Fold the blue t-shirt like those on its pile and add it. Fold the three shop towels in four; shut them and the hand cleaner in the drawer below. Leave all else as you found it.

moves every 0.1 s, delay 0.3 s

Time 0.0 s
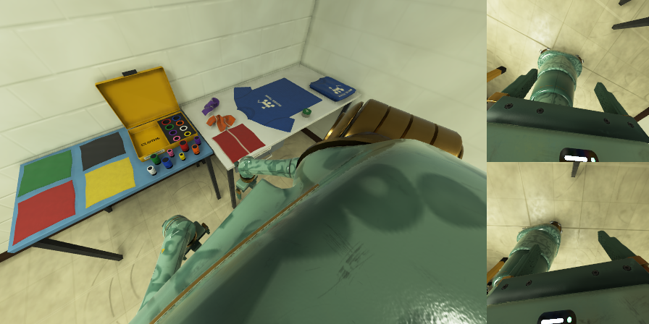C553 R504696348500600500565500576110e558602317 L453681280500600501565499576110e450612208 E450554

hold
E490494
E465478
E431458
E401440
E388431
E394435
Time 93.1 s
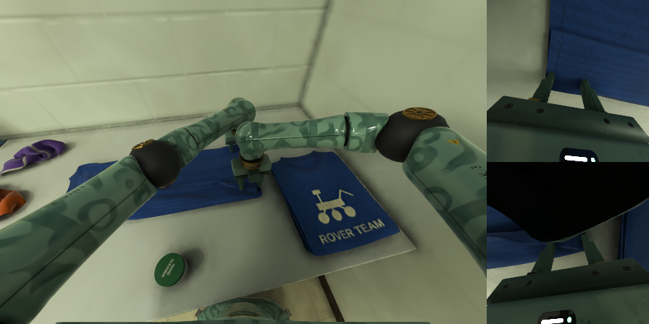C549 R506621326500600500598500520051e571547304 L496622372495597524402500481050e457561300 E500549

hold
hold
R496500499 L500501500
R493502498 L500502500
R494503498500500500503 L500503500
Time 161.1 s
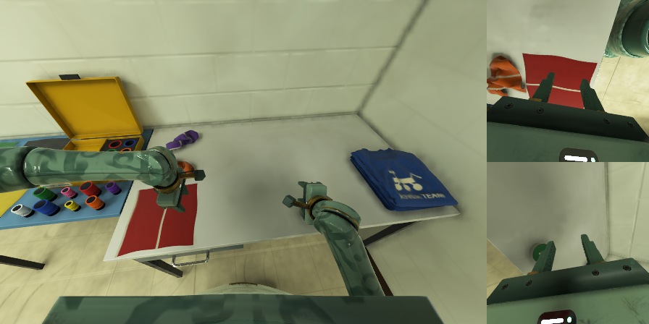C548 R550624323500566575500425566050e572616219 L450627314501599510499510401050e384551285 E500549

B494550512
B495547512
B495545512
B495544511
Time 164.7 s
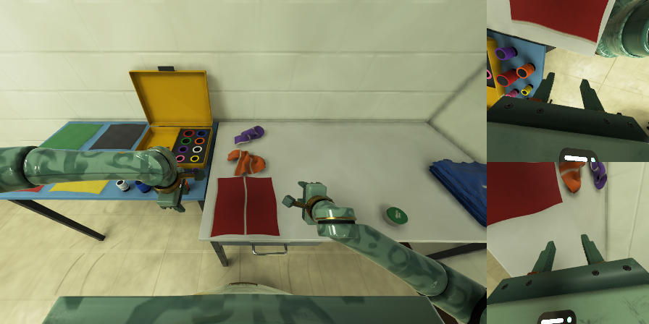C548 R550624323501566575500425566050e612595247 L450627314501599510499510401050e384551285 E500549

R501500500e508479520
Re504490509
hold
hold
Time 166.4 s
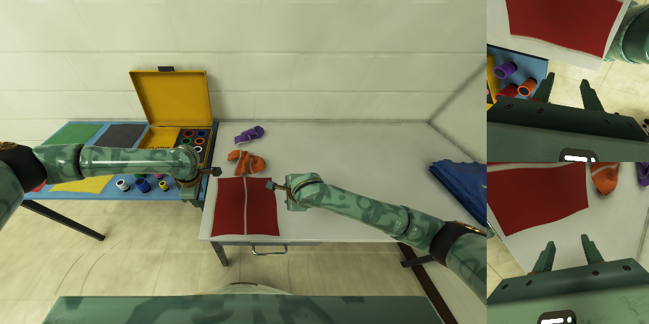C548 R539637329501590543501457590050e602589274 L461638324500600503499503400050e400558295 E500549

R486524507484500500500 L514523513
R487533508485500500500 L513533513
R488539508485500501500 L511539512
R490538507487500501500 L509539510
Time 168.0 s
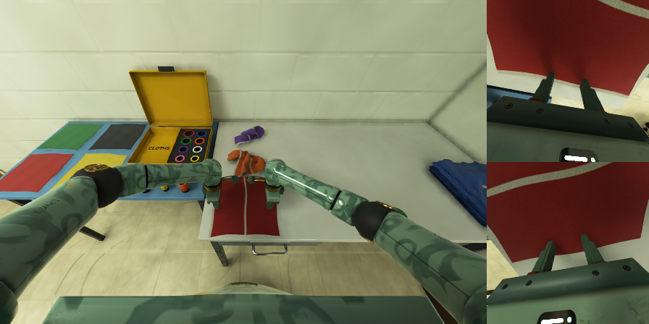C548 R528666335500600500501500600050e576594284 L472666334500600500499500400050e421576297 E500549

R500503500 L500502500
R500502500 L500502500
R500503499500500500490 L500503500500500500490
R500503499500500500490 L500503500500500500490
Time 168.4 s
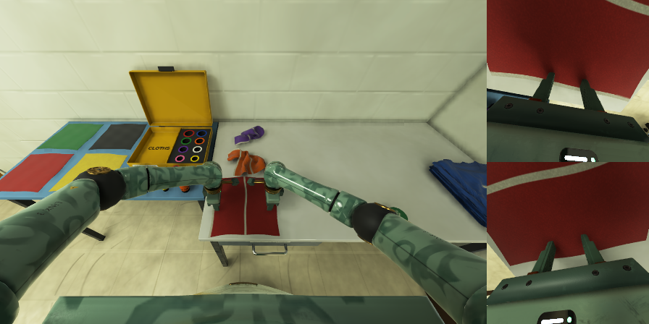C548 R528669335500600500501500600050e576594284 L472668334500600500499500400050e421577296 E500549

hold
L500502500
R500502500500500500493 L500502500500500500493
hold
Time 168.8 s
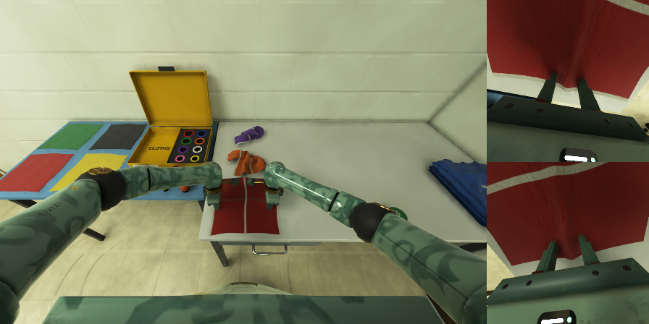C548 R528669335500600500501500600040e575594284 L472669334500600500499500400040e422578297 E500549

R500503500500500500493 L500502500500501500493
hold
R500502499500500500492 L500502500500500500492
hold
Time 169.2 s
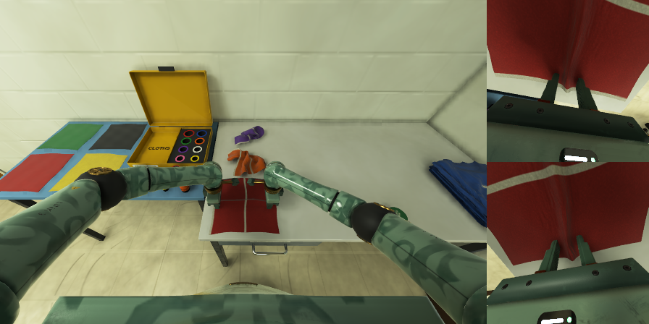C548 R528669335500600500501500600027e575594284 L473669334500600500499500400027e422577297 E500549

R500502499500500501493 L500502499500500500493
R500503500
R500503500499500500495 L500502499500500500495
hold
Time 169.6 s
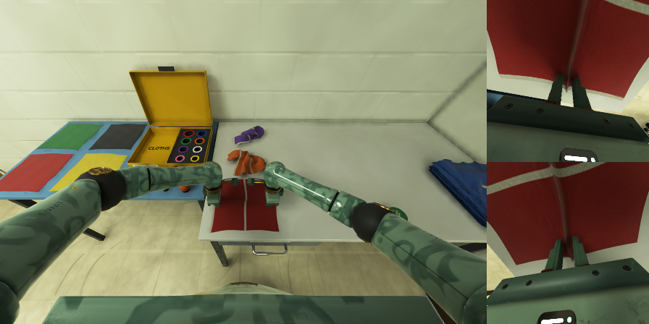C548 R528669335500600500501500600013e576594284 L473669334500600500499500400012e422577297 E500549

R500502499500500500495 L499503500500500500495
hold
L499502500
R500503499
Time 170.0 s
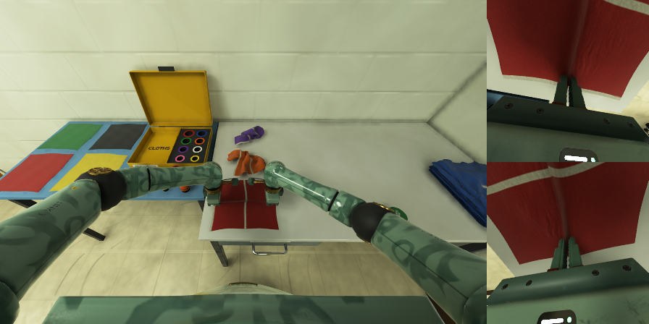C548 R528669335500600500501500600002e575594284 L473669334500600500499500400002e422577297 E500549

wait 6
R500497499 L500497500
R500491499 L500491500
R500482499 L500482501
R501476498500501500500 L500475502
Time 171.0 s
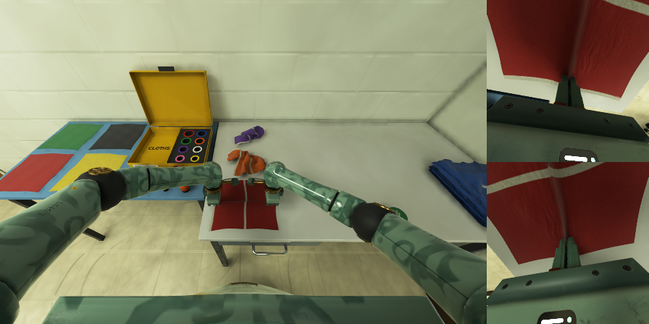C548 R528669335500600500501500600002e576594284 L473668334500600500499500400002e421577297 E500549

R501473499 L500473502
R500473501501500500500 L500473503501500501500
R500473503502500500500 L500473504502500501500
R500474504503500500500 L500474505503500500500
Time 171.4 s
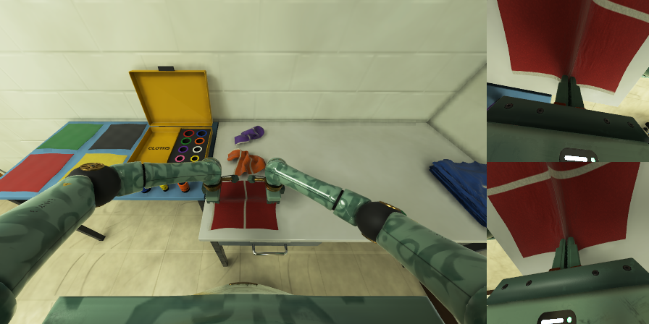C548 R528661334500600500502500600002e580592285 L473661335500600501499501400002e418572298 E500549

R500473506504500500500 L500473506504500500500
R500474505504500500500 L500474506505500500500
R500473506505500499500 L500473506505500500500
R500474507505500499500 L500474507505500500500
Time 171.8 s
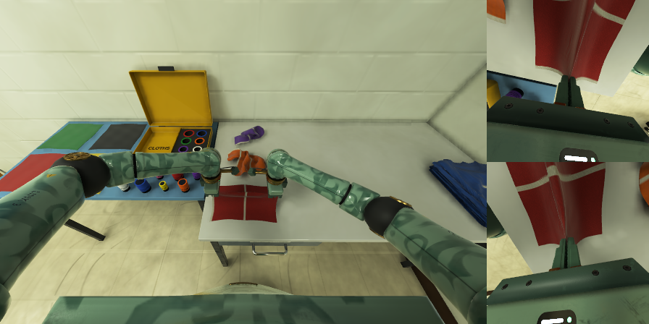C548 R528650336500600504501496600002e583589286 L472650337500600504499504400002e414566300 E500549

R500475510506500500500 L500474509506500500500
R500476512507500500500 L500476512507500500500
R500480511507500500500 L500480511506500500500
R500485508505500500500 L501486508505500500500
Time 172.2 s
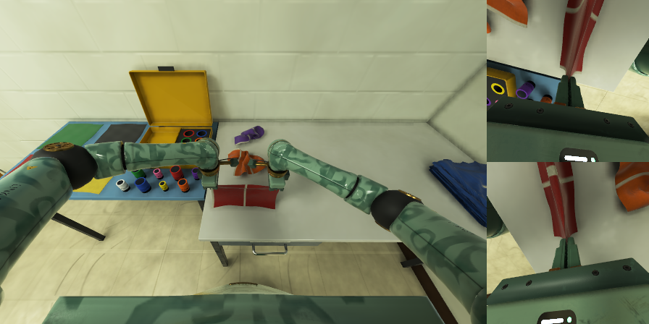C548 R528639339500599511501489599002e585585288 L472639340500599512499512401002e411560300 E500549

R500492504 L500492504
L500497501
hold
hold
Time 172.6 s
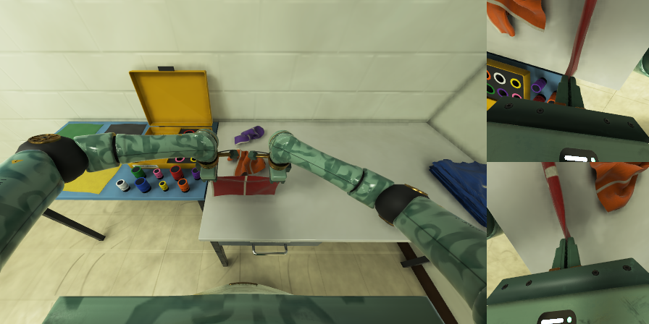C548 R528631343500598519502481598002e586583290 L473631344500598520499520402002e410557301 E500549

hold
hold
hold
hold
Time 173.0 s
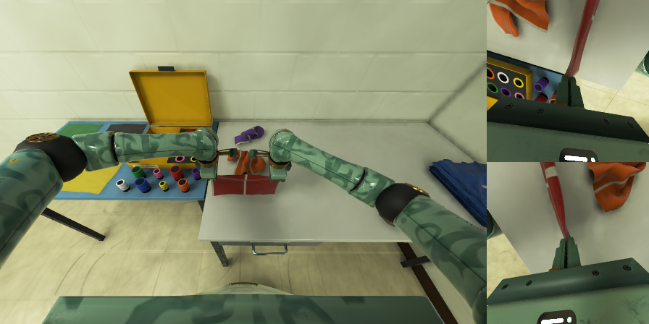C548 R528631343500598519502481598002e586583290 L472631344500598520499520402002e410557301 E500549

hold
hold
hold
hold
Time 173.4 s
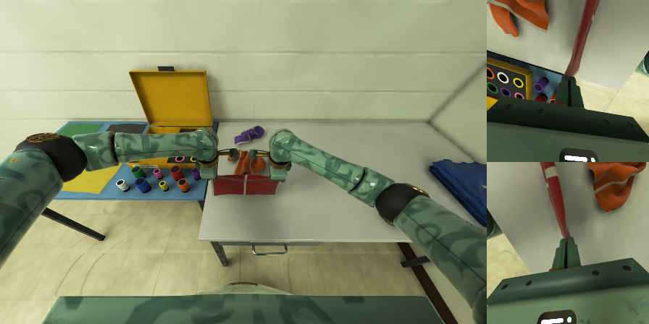C548 R528631343500598519501481598002e586583290 L473631344500598520499520402002e410557301 E500549

R501503501502500500500 L500503501502500500500
R501508503504500500500 L500508502503500500500
R500513504506500500500 L501513504505500500500
R500516504508500500500 L501516505507500500500
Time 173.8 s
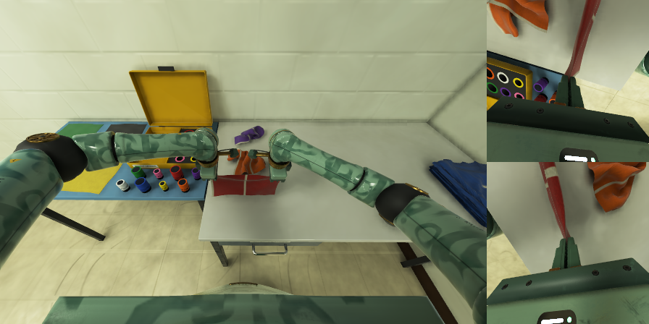C548 R528631343500598519501481598002e586583290 L473631344500598520499520402002e410558301 E500549

R500516500508500500500 L500516500508500500500
R500514495509500500500 L500514495509500500500e496508496
R499510489509500500500 L500511489509500500500
R499509486509500500500 L500509486509500500500
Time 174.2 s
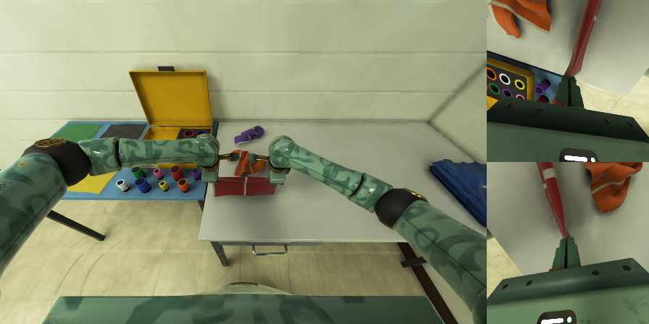C549 R529637345500596528502472596002e587587286 L473637345500596527499527404002e411562300 E500549

R500509484509500500500 L499509484509500500500
R500509484508500500500 L499509484508500500500
R500510484507500500500 L500510485507500500500
R500510485507500500500 L500511485507500500500
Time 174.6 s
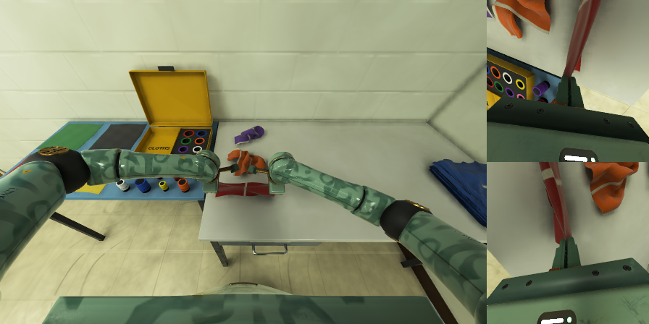C548 R528642340500592540502460592002e590591280 L473642341500592539499539408002e408565297 E500549

R500511485507500500500 L500511485507500500500
R500511485506500500500 L500511484506500500500
R500511485506500500500 L500512484506500500500
R499512485506500500500 L499512485507500500500
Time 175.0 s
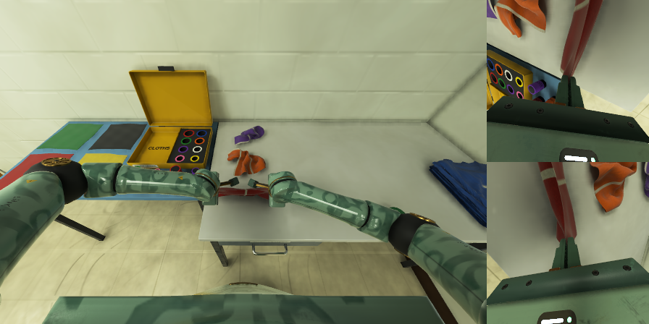C549 R528646334501587549502451587002e593595274 L473646335500587549499549413002e406571294 E500549

R499512485506500500500 L499511485507500500500
R500511484507500500500 L499511485506501500500
R500510485507500500500 L500511485506501500500
R500511484507500499500 L500511485507500500500
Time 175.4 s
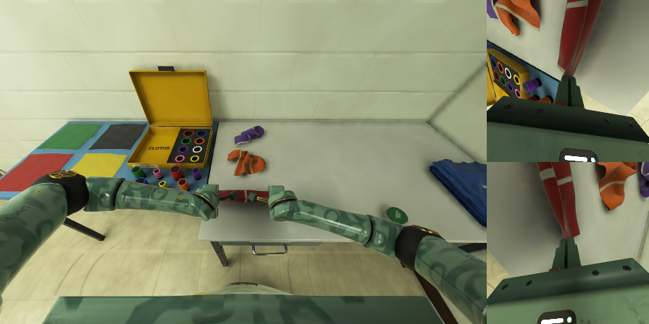C548 R528651328501583556502444583002e594598269 L473651328501583556499556417002e406577290 E500549

R500510485507500500500 L500511484507500500500
R500510485507500500500 L500510484507500500500e504513491
R500511485507500500500 L500510485507500500500
R500511484507500500500 L500511485507500500500
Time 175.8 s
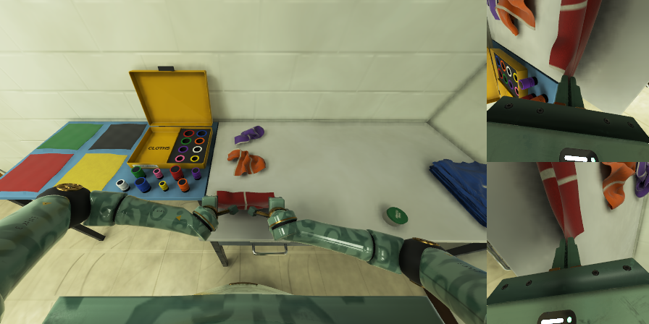C548 R528655322501577564501436577002e595601263 L472655322501577564499564423002e406583286 E500549

R499511484507500500500 L500511484507500500500
R499510484507500500500 L500510484508500501500
R500509484507500500500 L500510485507500501500
R501509485506500500500 L500509484506500500500
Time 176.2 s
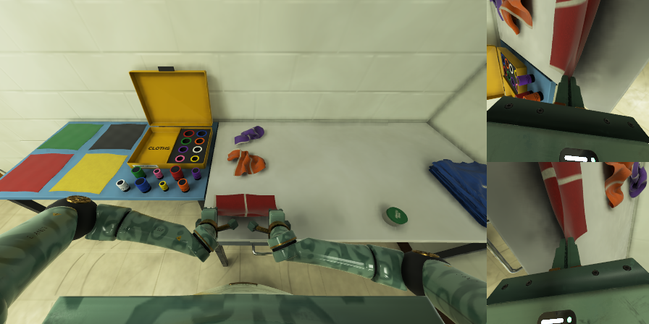C548 R528660315501570571501429570002e595604257 L472660316501571571500571429002e407589282 E500549

R500507487505500500500 L500507487505500500500
R499505490 L500505490
R500502495502500500500 L500503495502501500500
R500501498
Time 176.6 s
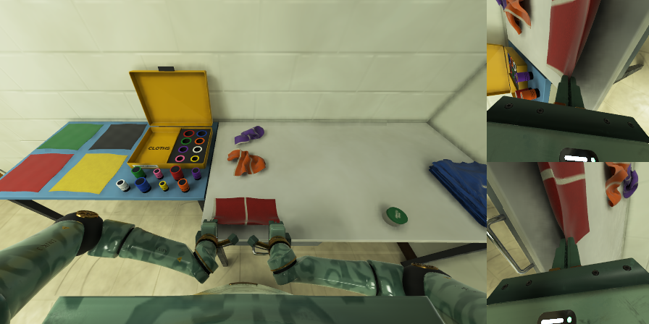C548 R528664309501564577501423564002e594606252 L472664310501564577499577436002e409595276 E500549

L500500500500500500500
hold
hold
R500498501500500500510 L500498501500500500510
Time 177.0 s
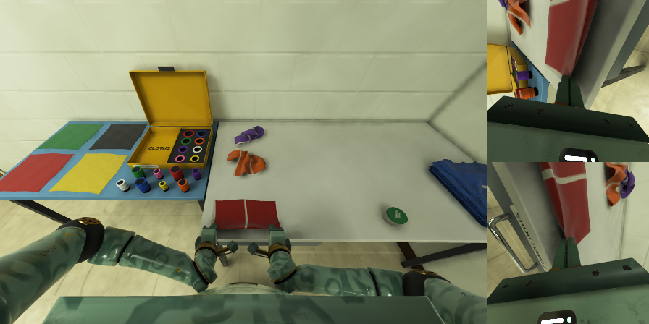C548 R528665307501562579501421562002e594607251 L472665308501562578499578438002e409596275 E500549

R500496503500500500518 L500496502500500500517
R501495504 L499495503
R500496503 L499496503
R500497502 L500497502
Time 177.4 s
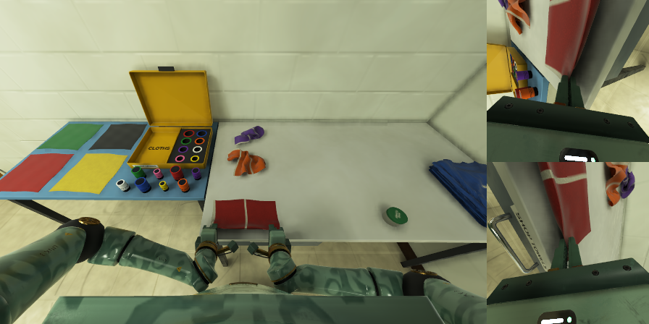C548 R528665308501562579501421562020e594607251 L472665308501562578499578438016e409596276 E500549

hold
hold
hold
R500495493e503499500 L500495494e499499500
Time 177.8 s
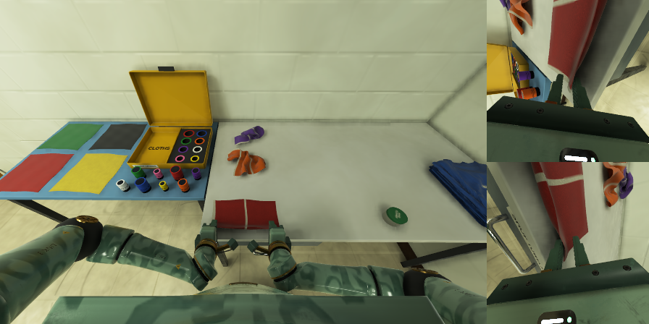C548 R528663309501562579501421562020e594606252 L472663309501562578499578438019e408595276 E500549

R500489487 L500489488e496500498
R500478488 L500478488e492498497
R500470493499500500505 L500470494499500500505e489495499
R502471504494500500500 L498471505495500500500e488487506
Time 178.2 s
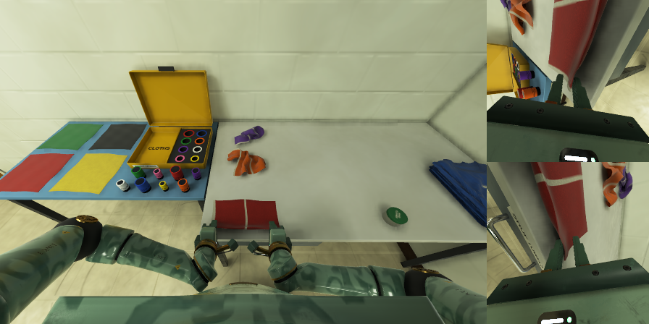C549 R528661306501562579501421562020e595606251 L472661307501562578499578438019e408595276 E500549

R504478514489500499508 L496478514489499500506e488480513
R505481520486500499500 L495481520486499500500e489474518
R505482520484500500506 L496482520485500500506
R505482519484500500500 L495482520485500500500
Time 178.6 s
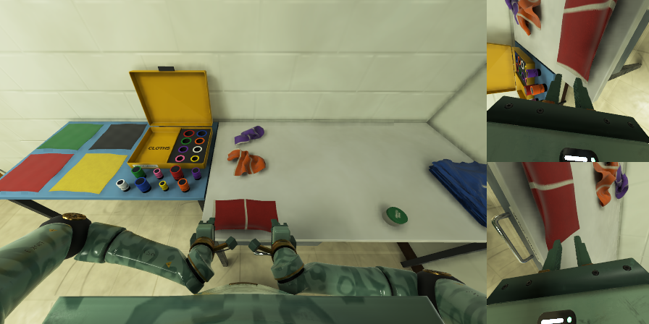C548 R529650307501568573501427568030e598604253 L471650308501568573499573432030e403590278 E500549

R505482519484500500506 L496482519484500500505
R505482519484500500500 L495482519484499500500
R506482520485500500503 L495481519485499500503
R507485521485500500500 L496484522486500499500
